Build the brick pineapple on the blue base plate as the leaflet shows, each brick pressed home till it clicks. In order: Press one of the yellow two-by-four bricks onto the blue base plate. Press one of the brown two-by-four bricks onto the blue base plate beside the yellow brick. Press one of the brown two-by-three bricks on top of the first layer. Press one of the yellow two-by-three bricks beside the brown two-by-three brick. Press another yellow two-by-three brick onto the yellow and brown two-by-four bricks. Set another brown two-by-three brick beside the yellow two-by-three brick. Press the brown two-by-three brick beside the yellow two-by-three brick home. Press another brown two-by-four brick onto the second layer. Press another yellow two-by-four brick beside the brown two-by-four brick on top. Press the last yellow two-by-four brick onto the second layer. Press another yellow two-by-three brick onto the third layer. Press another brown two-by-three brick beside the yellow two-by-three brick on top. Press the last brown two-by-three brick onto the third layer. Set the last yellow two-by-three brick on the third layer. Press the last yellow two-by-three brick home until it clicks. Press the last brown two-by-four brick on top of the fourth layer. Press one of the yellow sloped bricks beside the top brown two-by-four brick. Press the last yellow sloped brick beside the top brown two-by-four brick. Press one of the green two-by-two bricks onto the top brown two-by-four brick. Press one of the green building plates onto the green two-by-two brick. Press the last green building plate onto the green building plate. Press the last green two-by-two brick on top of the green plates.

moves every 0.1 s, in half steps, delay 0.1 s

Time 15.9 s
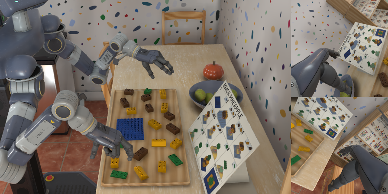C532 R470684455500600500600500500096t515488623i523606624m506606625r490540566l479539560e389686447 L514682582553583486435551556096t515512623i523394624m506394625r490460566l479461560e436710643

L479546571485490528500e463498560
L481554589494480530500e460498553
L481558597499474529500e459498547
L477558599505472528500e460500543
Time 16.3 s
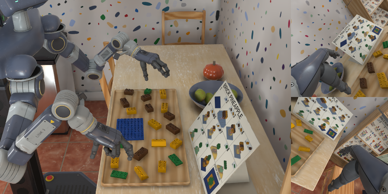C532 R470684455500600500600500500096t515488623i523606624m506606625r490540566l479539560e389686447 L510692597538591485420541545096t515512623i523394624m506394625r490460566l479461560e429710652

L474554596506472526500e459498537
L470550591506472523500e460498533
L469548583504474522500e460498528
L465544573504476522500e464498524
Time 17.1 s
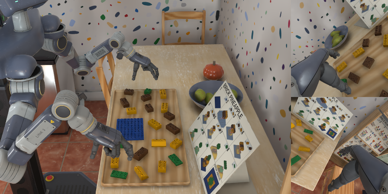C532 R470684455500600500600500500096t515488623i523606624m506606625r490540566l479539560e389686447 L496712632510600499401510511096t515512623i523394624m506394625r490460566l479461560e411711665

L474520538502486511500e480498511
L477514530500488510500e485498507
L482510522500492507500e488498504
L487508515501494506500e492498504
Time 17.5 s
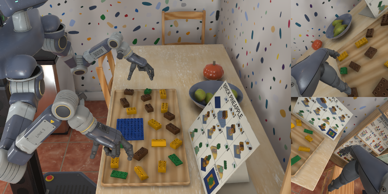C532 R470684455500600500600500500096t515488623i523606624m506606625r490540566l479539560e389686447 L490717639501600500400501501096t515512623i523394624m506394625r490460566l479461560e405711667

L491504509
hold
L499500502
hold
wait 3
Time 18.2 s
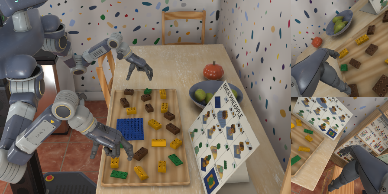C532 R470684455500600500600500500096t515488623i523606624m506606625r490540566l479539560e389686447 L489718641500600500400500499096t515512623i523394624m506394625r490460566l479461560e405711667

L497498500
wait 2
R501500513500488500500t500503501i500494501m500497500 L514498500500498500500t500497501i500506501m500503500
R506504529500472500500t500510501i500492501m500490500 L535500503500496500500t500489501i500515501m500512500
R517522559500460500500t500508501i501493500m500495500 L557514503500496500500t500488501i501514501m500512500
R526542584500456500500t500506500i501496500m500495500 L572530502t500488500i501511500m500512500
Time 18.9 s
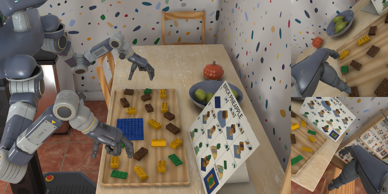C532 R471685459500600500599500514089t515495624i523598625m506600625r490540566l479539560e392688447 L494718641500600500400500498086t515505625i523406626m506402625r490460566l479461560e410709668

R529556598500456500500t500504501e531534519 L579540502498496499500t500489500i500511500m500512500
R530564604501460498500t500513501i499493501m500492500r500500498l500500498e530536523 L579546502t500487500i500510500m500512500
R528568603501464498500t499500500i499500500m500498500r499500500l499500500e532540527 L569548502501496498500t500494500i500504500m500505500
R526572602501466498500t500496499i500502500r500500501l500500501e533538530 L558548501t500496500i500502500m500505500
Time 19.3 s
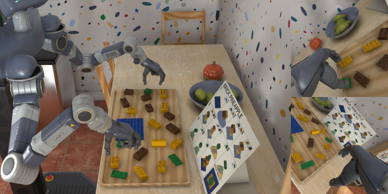C532 R478696478499600500591500542079t515501625i524594626m506596625r490540565l479539559e397693451 L510726641499600499400499496060t515492624i524418626m506415625r490460566l479461560e418707666

R527574600500468500500r500500501l500500501 L543538501t500498500i500502500m500502500
R529576598500470500500 L528526502t501485499i499509499m500508499r500500498l500500498
R528580596501470498500 L512512501500498497500t500496500i500502500m500502500r500500499l500500499
R526580592501470498500 Lt499501500i500498500r500500501
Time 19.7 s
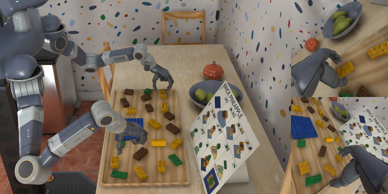C532 R485715502499600500576501565083t515498624i524596626m506596625r490540566l478539560e407703460 L520735641499600500400499494043t516481624i523425625m506422625r490460565l479461559e423706664

R522576584501472498500e530520531 Lt499506500m500498500r500500501l500500501
R518570571501474498500
R515554552
R511536532500496497500
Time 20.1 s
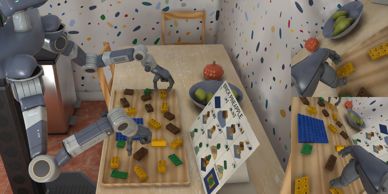C532 R490730518499600500562500578083t515498624i524596626m506596625r490540566l478539560e412706465 L520735641500600500400500493050t515486624i524421625m506421625r490460566l479461559e423706664

R504518515
hold
hold
R497498500
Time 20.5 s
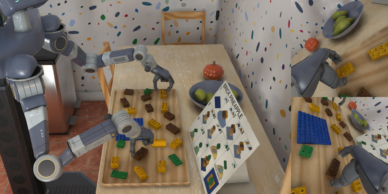C532 R492735523500600500561500579083t515498624i524596626m506596625r490540566l478539560e413708467 L520735641500600500400500493050t515486624i524421625m506421625r490460566l479461559e423706664

L500504500t500495500i500504500m500504500
L500522500t500494500i500505500
L497538500i500505500m500504500e492508497
L496528499500502500500t500496500i500505500m500504500
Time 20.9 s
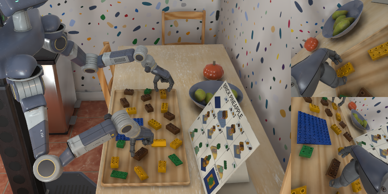C532 R491735523500600500561500579083t515498624i524596626m506596625r490540566l478539560e413708467 L521737641500600500400500493044t515483624i524424625m506424625r490460566l479461559e422707663

Lt500496500i500505500m500504500
Li500505500m500504500
Lt500496500i500505500m500504500
Lt500496500i500505500m500504500
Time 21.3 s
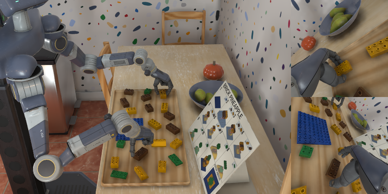C532 R491735523500600500561500579083t515498624i524596626m506596625r490540566l478539560e413708467 L520741641500600500400500494034t515478624i524430625m506428625r490460566l479461559e421707663

Lt500496500i500506500m500504500
Lt500501500i500501500m501504500
L498496499t500493498i499505498m500502499
L498476499t502476493i498512496m500508496r500500498l500500498
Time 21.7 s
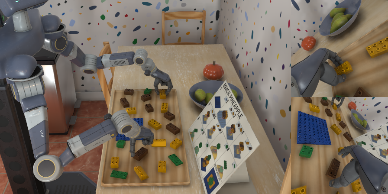C532 R492735523500600500561500579083t515498624i524596626m506596625r490540566l478539560e413708467 L520740641500600500400500494029t515477625i524433626m506432625r490460566l479461559e421707663

L496456495t504462486i498518494m499515494r500500497
L485458472t505460483i498520493m499517493r500500497l501500497
L470470445i497521492r500500497
L458480421m499518492r500500497l501499498
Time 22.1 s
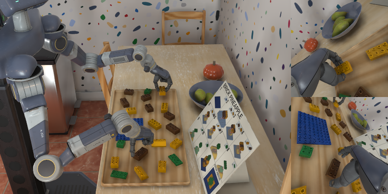C532 R492735523500600500561500579083t515498624i524596626m506596625r490540566l478539560e413708467 L519734639500600500400500494025t515474624i524434625m506433625r490460563l479461557e423706664

L451482407500502500500r500500497l501499498e504512481
L450486401r500500497l500500498e509510480
L450490401i498522492r500500497l500500498e514512473
L448496400e517512468
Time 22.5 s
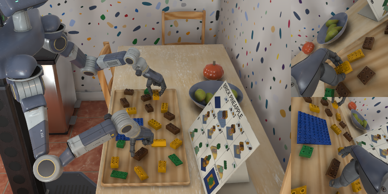C532 R491735523500600500561500579083t515498624i524596626m506596625r490540566l478539560e413708467 L509730619500600500400500495025t515473624i523434625m505433625r490460560l479460554e423709660

L448500400502502501500r500499498l500499498
L447502402
L447506402499502502500
L450510401r499499499l500499499e524506458
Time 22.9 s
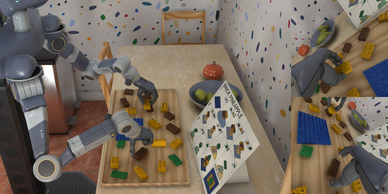C532 R491735523500600500561500579083t515498624i524596626m506596625r490540566l478539560e413708467 L498730598500600501400500496025t515474624i524434625m505433625r491460558l479459552e427712652

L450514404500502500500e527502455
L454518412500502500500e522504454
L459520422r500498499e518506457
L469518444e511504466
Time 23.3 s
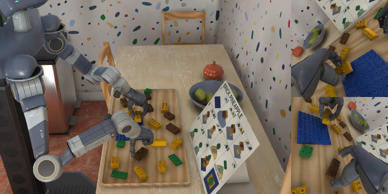C532 R492735523500600500561500579083t515498624i524596626m506596625r490540566l478539560e413708467 L487733577500600500400500497025t514474624i525434625m505433625r490459557l478458551e431713642

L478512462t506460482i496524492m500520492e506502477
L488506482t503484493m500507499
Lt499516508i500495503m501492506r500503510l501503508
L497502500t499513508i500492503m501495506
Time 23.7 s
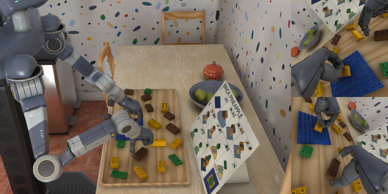C532 R491735523500600500561500579083t515498624i524596626m506596625r490540566l478539560e413708467 L483736568500600500400500497000t516450617i524446622m505448619r490457556l478458551e433714636

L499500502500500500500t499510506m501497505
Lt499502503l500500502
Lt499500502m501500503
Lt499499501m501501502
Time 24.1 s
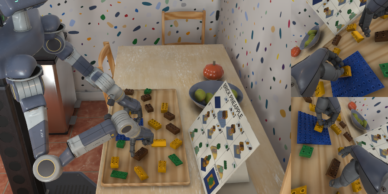C532 R491735523500600500561500579083t515498624i524596626m506596625r490540566l478539560e413708467 L483735568501600500400501496000t516457623i524439625m506448623r490460566l479461559e434714636

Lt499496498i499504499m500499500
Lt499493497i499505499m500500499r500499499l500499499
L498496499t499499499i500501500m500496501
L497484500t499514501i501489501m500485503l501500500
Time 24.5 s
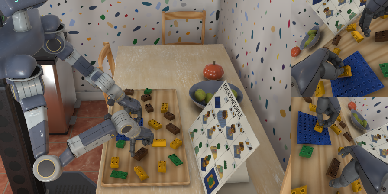C532 R491735523500600500561500579083t515498624i524596626m506596625r490540566l478539560e413708467 L483735568501600500400501497000t516456623i523442625m506449623r490460566l479461559e434714636

L498480503500510500500t499527502i501480501m501475502r500500501l500500501
L497486508500524500500t499528501i500482500m500479500
L498494510500534500500m500486500
L496500512499536502500
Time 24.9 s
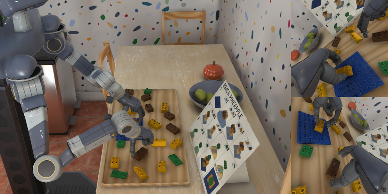C532 R492735522500600500561500579083t515498624i524596626m506596625r490540566l478539560e413708467 L482732568500600500400500505038t515478625i524424626m507426625r490459566l478461559e434713638

L496504509499532502500
L498506506500522500500m500499500e488498524
L498504503498512499500
hold
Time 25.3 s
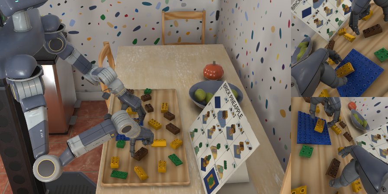C532 R491735523500600500561500579083t515498624i524596626m506596625r490540566l478539560e413708467 L482733570500600500404500529051t515486624i524421625m506420626r490459566l478461560e430713645

hold
L499518502500498500500t500498500i500502500m500502500
L500532503502494501500t500495500i500505500m500506500
L500524503t500495500
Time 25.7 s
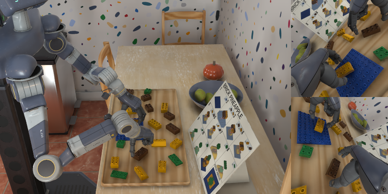C532 R491735523500600500561500579083t515498624i524596626m506596625r490540566l478539560e413708467 L482736570499600500404499529049t515485624i524422625m506421626r490459566l478461560e428715644

Lt500495500i500505500m500506500
L499500502t500496500i500505500m500506500
Lt500496500i500505500m500506500
Lt500496500i500505500m500506500
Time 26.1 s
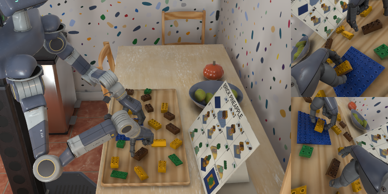C532 R491735523500600500561500579083t515498624i524596626m506596625r490540566l478539560e413708467 L482738570499600500404499527035t515480625i524429625m506429626r490459566l478461560e427715644

Lt500495500i500505500m500506500
Lt500495500i500505500m500506500
Lt500500499i500502500m500501499
Lt501484496i499506498m499508496r500500499l501500499
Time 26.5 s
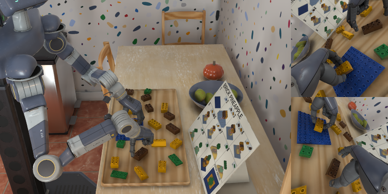C532 R491735523500600500561500579083t515498624i524596626m506596625r490540566l478539560e413708467 L482738570499600500404499527029t515477625i524433626m507434626r490459566l478461560e427715644

L497496500t503469489i498513495m499514493r500500497l501500497
L497476500t505458483i498518493m499519491
L500458500498498499500t504460483r500500497l501500497
L498468499498488499500m499519491r500500497e526486491
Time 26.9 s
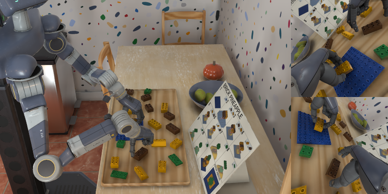C532 R491735523500600500561500579083t515498624i524596626m506596625r490540566l478539560e413708467 L482734570499600500404499527025t515475624i524434625m506435625r490460563l479461557e430714644

L498490496500474500500l500500498
L499508492500468500500i497519493m499520491r500500497l500500498
L500516490500466500500
L497518493501474498500r500499497l500499498
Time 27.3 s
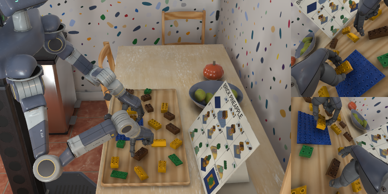C532 R491735523500600500561500579083t515498624i524596626m506596625r490540566l478539560e413708467 L482733569499600500400499508025t515475624i524434625m506435625r490460560l479460554e433714638

L498516496501484498500
L498508499500492500500
Lr500499498l500499498
hold
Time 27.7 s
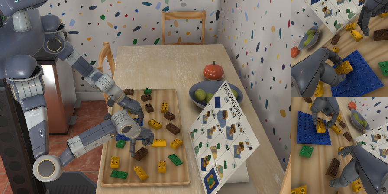C532 R491735523500600500561500579083t515498624i524596626m506596625r490540566l478539560e413708467 L482736568500600500400500497025t515475624i524434625m506435625r490459558l479460552e433714636

hold
L500508503500504500500r499499499
L502518504497508500500
L499514502
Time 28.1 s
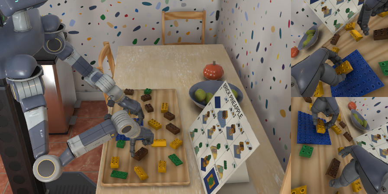C532 R491735523500600500561500579083t515498624i524596626m506596625r490540566l478539560e413708467 L483737568500600500400500499025t515475624i524434625m506435625r490458556l478459551e432715637

L497504498
L500504500
L502506504
L500518503
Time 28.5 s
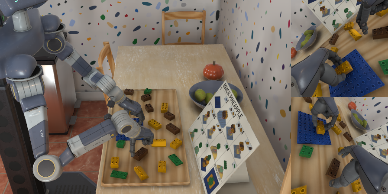C532 R491735523500600500561500579083t515498624i524596626m506596625r490540566l478539560e413708467 L483738568500600499400500501025t515475624i524434625m506435625r490458556l478459551e431715638

L497530500
L497530500e492504504
L497522500
L497512500
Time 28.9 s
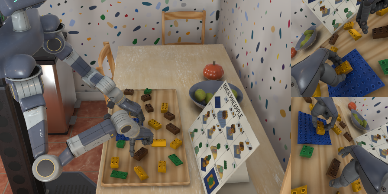C532 R491735523500600500561500579083t515498624i524596626m506596625r490540566l478539560e413708467 L483739568501600498400501501025t515475624i524435624m506435624r490458556l478459551e430716638

L497502500
L497502500
hold
L496502502
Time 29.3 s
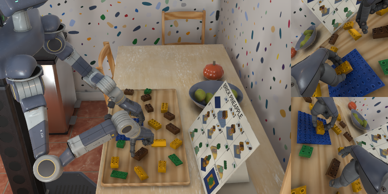C532 R492735523500600500561500579083t515498624i524596626m506596625r490540566l478539560e413708467 L483739568499600499400499501025t515475624i524435624m506435625r490458556l478459551e431715638

hold
R499502502t500505500i500496500m500496500 L497502500t503470489i498514496m499515494
R499522502t500506500m500495500 Lt501489498i499505499m500505498
R497538500t500505500i500496500m500495500 L497500500t500501500i500499500m500499500
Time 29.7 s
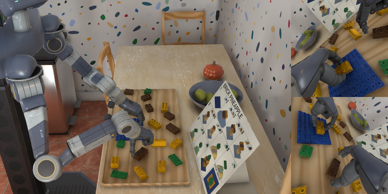C532 R492735523500600500561500579078t515500624i524594626m506594625r490540566l478539560e413708467 L483739568500600499400500501026t515475624i524434625m506435625r490458556l478459551e430715638

R497528500t500505500i500496500m500495500 Lt500502500i500498500m500498500
Rt500505500i500496500m500495500 L497498500t500503500i500497500m500497500
Rt500505500i500496500m500495500 L497480500t500503500i500496500m500496500
Rt500505500i500496500m500495500 L502460504500504500500t500510500i500488500m500488500r500500503l500500503
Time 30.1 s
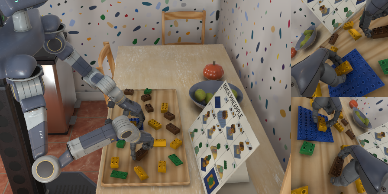C532 R491741523500600500561500579066t515507624i524589626m506587625r490540566l478539560e411710469 L483739568499600499400499501032t515478624i524431625m506432625r490458556l478459551e431715638

Rt500505500i500496500m500495500 L526456516501518498500t500516500i500480500m500481500r500501503l500501503
Rt499500500i500495500m501500500 L554464531501536498500i500485500r500502507l501502506
R499500502t500499500i500495500 L581474545500550500500i500493500r500501504l500501503e517464556
R499496502t500507500i500498500m500497499 L597482553500556500500t500502500e522456559
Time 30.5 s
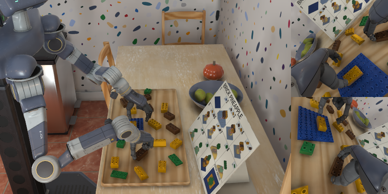C532 R491740523500600500561500579062t515507624i524584626m507585625r490540566l478539560e411710469 L494730573499600500403499525066t515494624i524412625m506413625r490459562l478460556e435709645

R499476502t502525497i499491499m499488498r500500498l501500498 L603494558500558500500r500500502l500500502e523454551
R495456507500496500500t503539492i499484498m499482496r500500497l501500497 L605504556498558499500
R485460531500484500500t503542489i498480497m499479495r500500497 L595514552498554499500r500500502
R475472560500470500500t503543489i498478497m500478495r500500497l501500497 L583520546498548499500r500500502l501500501
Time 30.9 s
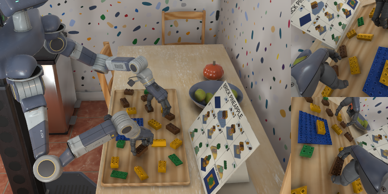C532 R490734525500600500557500582057t515511624i524584625m506584625r490540563l479539557e414708468 L516731585499600501422498563067t515494624i524412625m506412625r490459564l478460558e442699652

R465480585500460500500t503542488r500500497e546484508 L562522534498534496500l501500501
R460484602500456500500r500500497l501500498e556482515 L538520522500518497500
R457490607500454500500r500500497l500500498e560486525 L516512512l500500501
R455496605500456500500e562488534
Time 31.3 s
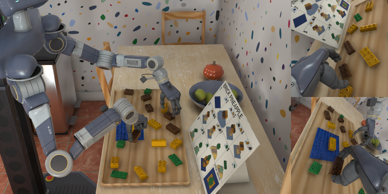C532 R483731546500600500528500596057t515511624i523584625m507584625r490540560l479539554e425705471 L526735590500600501434499575067t515494624i524412625m506412625r490459565l479461559e446696651

R458502598502458501500m499477494r500501497l500501498e557488537 L497500500498500499500
R465504585502462501500
R475506563501472498500
R482508543501484498500r499501499l500501499
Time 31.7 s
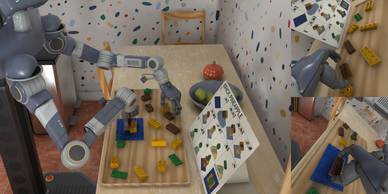C532 R476731563500600500502500600057t515511624i523584625m506583625r491541557l479540552e435703477 L526735590500600500434500575067t515494624i524412625m506412625r490459566l478461559e445696651

R489504522
hold
Rr500502499l500501499
hold
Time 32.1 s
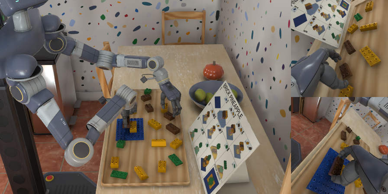C532 R474732568500600500497500600057t515511624i523584625m506583625r490541557l479541552e437703480 L526735590500600500434500575067t515494624i524412625m506412625r490459566l478461559e445696651

hold
hold
L498498499
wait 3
R496504499499498502500
R493512500500496503500
R496520499
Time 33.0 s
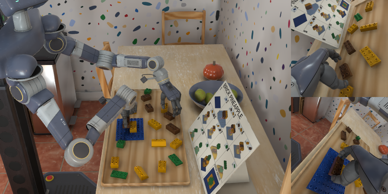C532 R474732567500600500497500600057t515511624i523584625m506583625r490543556l478542551e437703480 L526735590500600500434500575067t515494624i524412625m506412625r490459566l478461559e445696651

R500524497
R500520497
R500514500
R499508504
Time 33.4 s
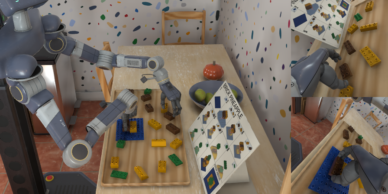C532 R474738567499600500496499600057t515511624i523584625m506583625r490543556l478542551e435705481 L526735590500600500434500575067t515494624i524412625m506412625r490459566l478461559e445696651

R498506506
R498516503
R497528500
R497528498t502544488i499480497m500480495
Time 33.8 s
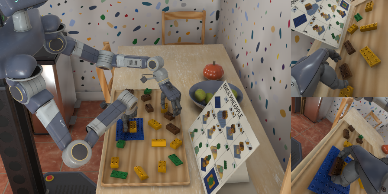C532 R474738568499600501496499600057t515510624i523582625m506582625r490543556l478542551e435705481 L526735590500600500434500575067t515494624i524412625m506412625r490459566l478461559e445696651

R497520498t503544488i499479497
R497510498
R497500498
R497500498
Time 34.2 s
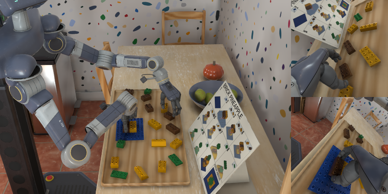C532 R474739568499600501496499600057t515510624i523582625m506582625r490543556l478542551e435706481 L526735590500600500434500575067t515494624i524412625m506412625r490459566l478461559e445696651

hold
hold
hold
R498500499t502534493i499484498m500484496 L497522500t500496500i500505500m500504500
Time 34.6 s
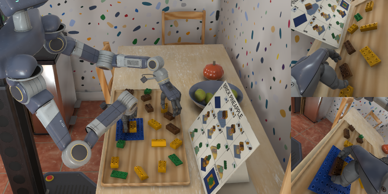C532 R474739568499600500496499600057t515510624i523583625m506582625r490543556l478542551e434706481 L526735590500600500434500575067t515494624i524412625m506412625r490459566l478461559e445696651

Rt501512499i500495500m500494499 L497540500t500495500i500506500m500505500
Rt500499500i500501500m500501500 L497530500t500495500i500506500m500505500
R497496500t500498500i500502500m500502500 Lt500495500i500505500m500505500
R497478500t500497500i500503500m500503500e514486498 Lt500496500i500505500m500505500
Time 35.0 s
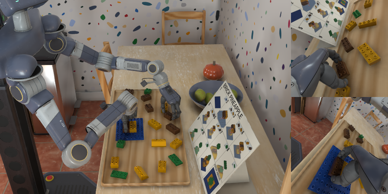C532 R474739568499600500496500600060t515509624i524584625m506584625r490543556l478542551e435706481 L526740590500600500434500575058t515490624i524418625m506417625r490459566l478461559e444698650

R501460496t500497500i500504500m500504500e520478492 Lt500496500i500505500m500505500
R515456472500504500500t500489499i500511500m500511500r500498504l500498504 Lt500496500i500505500m500505500
R531462446500506500500t500492500i500508500m500507500r500499504l500499503 Lt500496500i500505500m500505500
R548474421500506500500t500496500i500503500r500498507l501498505 Lt500501500i500501500m500505500
